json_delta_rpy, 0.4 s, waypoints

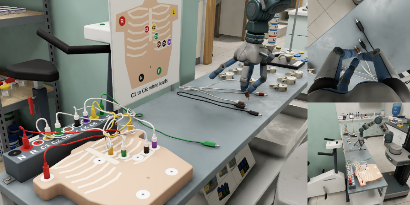R 464 -380 72, 8 2 -100, 97 22 8, 121, tips 0 -21 158, 10 0 153, 0 119 142, -10 0 154. Base. Camera 35 651 459, 58 -72 -39, -78 -63 0

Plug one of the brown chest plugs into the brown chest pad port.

{"arm": {"position": {"x": -0.2, "y": 0.0, "z": 0.0}, "thumb": {"thumb_x": 0.0, "thumb_y": 0.1, "thumb_z": 0.0}, "index": {"index_x": -10.0, "index_y": 0.0, "index_z": -5.5}, "ring": {"ring_x": 10.2, "ring_y": 0.0, "ring_z": -5.6}}}
